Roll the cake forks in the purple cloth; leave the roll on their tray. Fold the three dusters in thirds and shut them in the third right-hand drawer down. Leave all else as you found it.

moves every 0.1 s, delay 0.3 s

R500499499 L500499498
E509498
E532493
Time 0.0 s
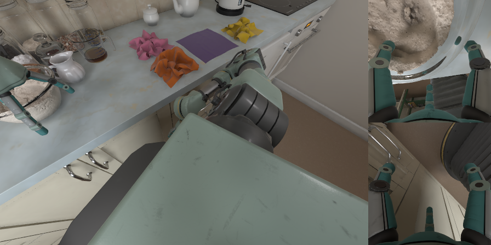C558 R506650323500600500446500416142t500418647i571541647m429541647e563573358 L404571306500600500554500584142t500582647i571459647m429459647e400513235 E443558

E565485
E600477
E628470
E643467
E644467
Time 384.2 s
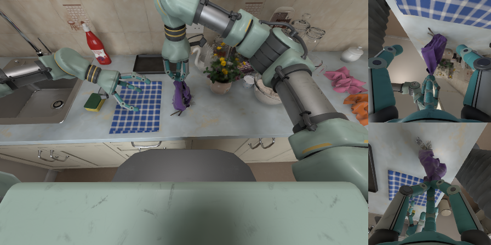C560 R497587351500600500483500402000t500494646i508505647m499504644e560547327 L458601343582558500463552577118t500567647i558466647m442466647e374550285 E500560

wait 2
R502498498500504500500
R502498498500507500500
R503497498501513500500
R503497497501516500500
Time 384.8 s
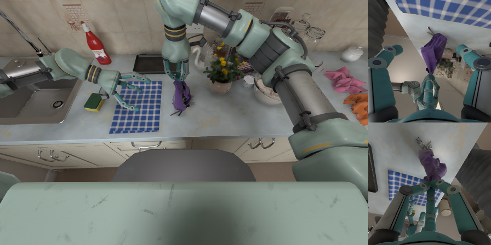C560 R497587351500600500482500402000t500494646i508505647m499504644e560547327 L458602343582558500463552577118t500567647i558466647m442466647e374550285 E500560

R503497497500519500500 L501498499
R503496497500520501500
R503496497500520501500e502495500
R503496497500520500500e500495500
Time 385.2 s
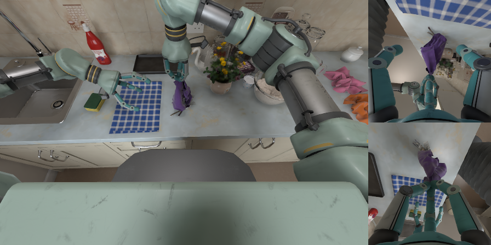C560 R498586350501600501465501406000t500494646i508505647m499504644e562545327 L458602343582558500463552577118t500567647i558466647m442466647e374550285 E500560

R503497497500519500500
R503497498500520500500
R503497497500519500500
R503496497500520500500
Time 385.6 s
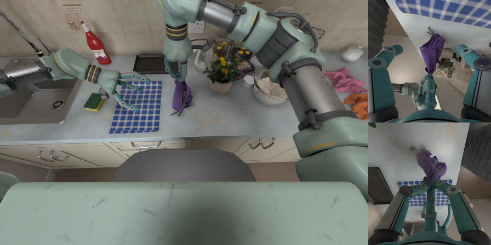C560 R498585350500600500444500417000t500494646i508505647m499504644e563542326 L458601343582558500463552577118t500567647i558466647m442466647e374550285 E500560

R504496497500519500500
R504496497500520500500
R503497497500520500500
R503497497500520500500
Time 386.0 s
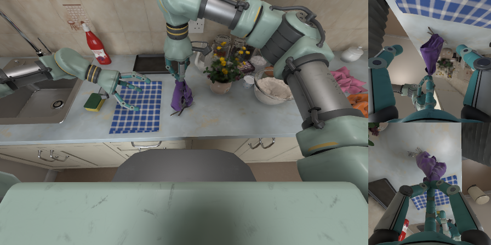C560 R499585349501600500426501433000t500494646i508505647m499504644e564538326 L458601343582558500463552577118t500567647i558466647m442466647e374550285 E500560

R503497497500519501500
R503497498500519501500
R503496498500520500500
R503497498500520500500e501495499
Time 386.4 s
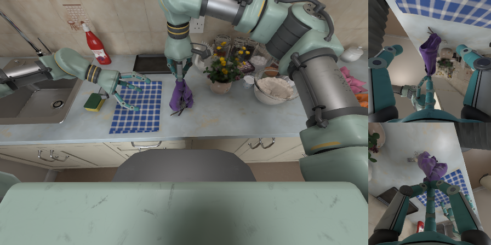C560 R500584349501600500412501452000t500494646i508505647m499504644e566535326 L458601343582558500463552577118t500567647i558466647m442466647e374550285 E500560

R503496497500520500500
R503497497500519500500
R503496497500519500500
R503497497500520500500
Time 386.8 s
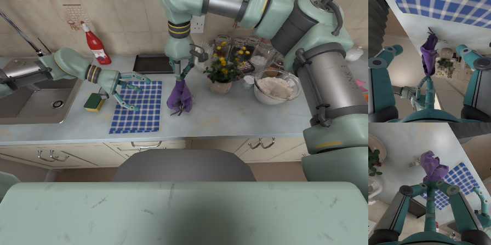C560 R500583349500600500403500474000t500494646i508505647m499504644e567532325 L458601343582558500463552577118t500567647i558466647m442466647e374550285 E500560

R503497497500520500500
R503497498500520500500
R502498498500519500500
R501498499500519500500
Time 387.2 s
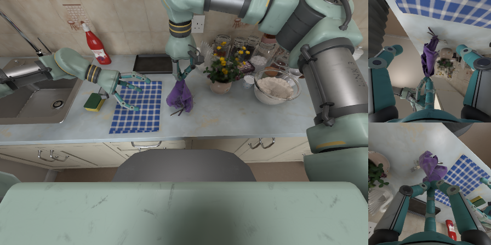C560 R501583348501600500400501498000t500494646i508505647m499504644e567528325 L458601343582558500463552577118t500567647i558466647m442466647e374550285 E500560

R501499499500519500500
R501499499500520500500
R501498499501520500500m532478464e500497499
R501498498501520500500
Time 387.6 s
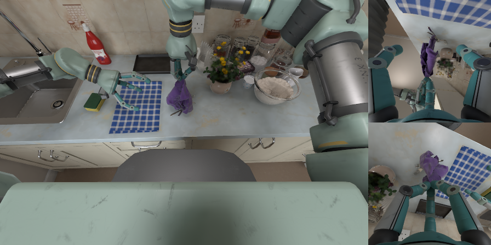C560 R501583348501600500403501524000t500495646i508504647m499504644e567525324 L458601343582558500463552577118t500567647i558466647m442466647e374550285 E500560

R501498498500519500500
R502499498500519500500
R501499499500519501500
R501498499500520501500
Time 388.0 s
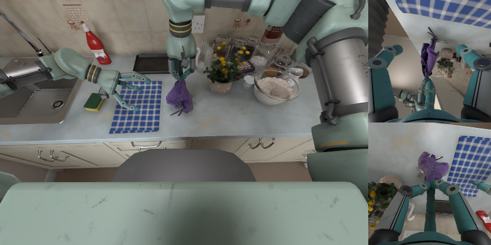C560 R501583348501600500410501544000t500495646i509503647m499504644e567523324 L458601343582558500463552577118t500567647i558466647m442466647e374550285 E500560

R501498499500520500500
R502499499500520500500
R501499498500519500500
R501499498500519500500
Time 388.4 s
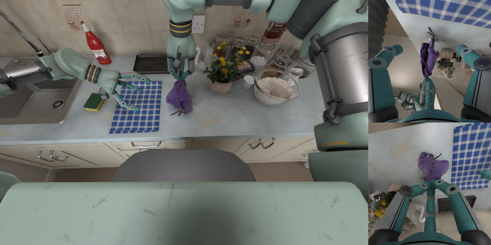C560 R501583348500600500423501564000t500495646i509503647m499504644e567521323 L458601343582558500463552577118t500567647i558466647m442466647e374550285 E500560

R501498498500520500500t500530476i461484461
R501499499500520500500t500522481i464494467m516477476
R501498499501520500500t500513489i473500479m506478485
R502499499500519500500t500504498i481505491m498482497
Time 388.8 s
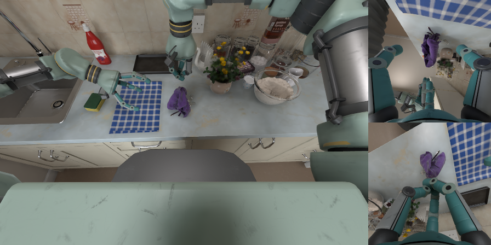C560 R501583348501600499440501580017t500511637i498483635m521506631e567518322 L458601343582558500463552577118t500567647i558466647m442466647e374550285 E500560

R502498499500516500500t500482511i503519509m474495516
R502499499500512500500
R501499498500507500500
R501499498
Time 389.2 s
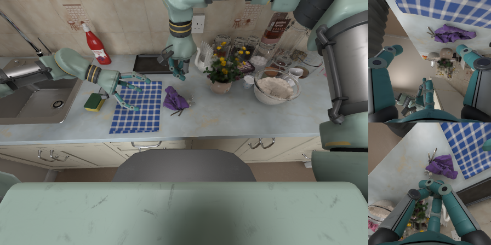C560 R501583348501600499462501592016t500511639i505485642m519508635e566515322 L458601343582558500463552577118t500567647i558466647m442466647e374550285 E500560

Rt500493503m483496508
Ri494513501
Rt500494503m483497507
Ri494512501
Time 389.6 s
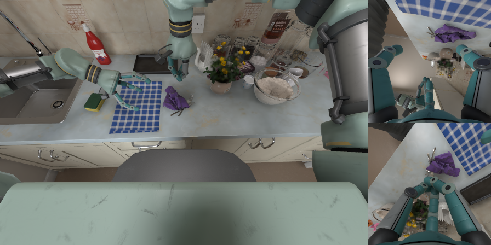C560 R501583348501600499466501594005t500502644i510489645m513506639e566514321 L458601343582558500463552577118t500567647i558466647m442466647e374550285 E500560

hold
Rm483497507
Ri494511501
Rm484498507
Ri493510501
hold
Ri493508500
Rm486497506
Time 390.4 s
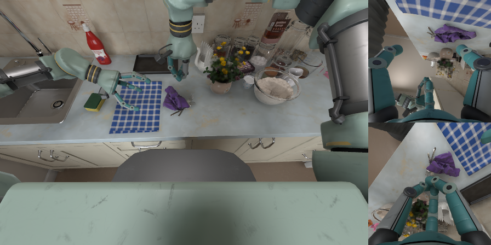C560 R501583348501600499466501594002t500499645i512492647m510506640e566514321 L458601343582558500463552577118t500567647i558466647m442466647e374550285 E500560

hold
Rt500499500i491506498m489496504
Ri490506498m490496504
R501500498501499501500t500498500i494502498m492501504 Lt500491500i494504500m505503500
R503502497501496501500t500487502i502507500m483506506 L502499500501502502500t500485500i490506500m510506500
R504506495500492500500t500476502i515514501m470514506 L503500503503504505500t500488500i490506500m510506500
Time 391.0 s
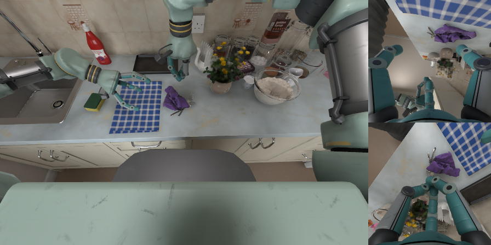C560 R501583348501600499466501594001t500498645i512493647m508507640e566514321 L458601343582558500463552577118t500567647i558466647m442466647e374550285 E500560

R507510494500487500500t500474502i521519501m466516505 L505501506504506508500i490506500m510506500
R508513492500484500500t500477500i516518500m474508501 L506502508505507510500t500498500i490506500m510506500
R509514492500482501500i508513499m485502500 L506502509506508511500t500498500i490506500m510506500
R508515491500481500500t500494500m493498500 L505503508506508512500t500495500i490506500m510506500e515485520
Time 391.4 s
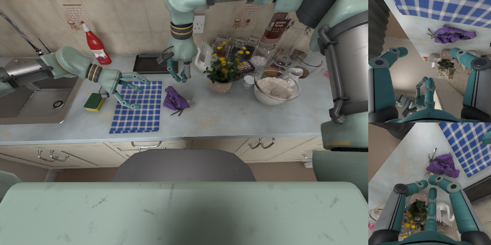C560 R502585347500600500456500590038t500474647i526506648m479519646e567516322 L459602345578562498464548580090t500553647i546474647m454473647e375549287 E500560

R508514491500481500500m498499500 L505502508507508512500t500492500i490506500m510506500
R508514491500481500500 L505503508507508512500t500489500i490506500m511506500
R508514491500481501500m500499500 L505503509507508512500t500488500i489506500m511506500
R509515491500481501500i500501500m501499501e511524503 L505503509506508512500t500488500i489506500m511506500
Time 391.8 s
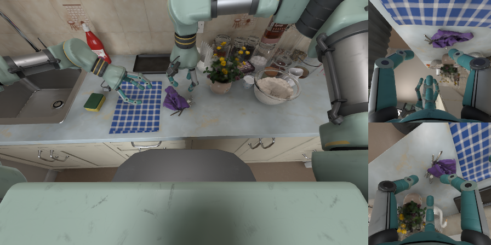C560 R505591344500600500437500578054t500465647i530516647m469519646e571521323 L460604348569573496466537586068t500547647i534481647m466480647e380544293 E500560

R508515491500481500500 L506502509506508511500t500487500i489506500m511506500
R509515491500482500500 L506503508506508511500t500487500i489506500m511506500
R509515491500482500500 L506503508506508511500t500487500i495503500m505503500
R508514491500481501500 L506503508506508512500t500488500i495503500m505503500
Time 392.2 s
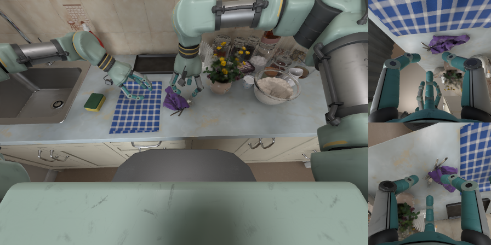C560 R507596342500600500421500561053t500465647i530517647m470518647e575528324 L461606352558582496470526592038t500531647i521488647m479488647e385540299 E500560

R508515491500481500500 L506502508507508512500t500495498i493504497m507504497
R508514493501481500500 L505503508507508512500t500497500i498501500m502501500
R507513494500481500500 L505503508507508511500t500494498i494504497m506504497
R506510496500481500500 L507504508505507511500t500500501i501499501m499499501
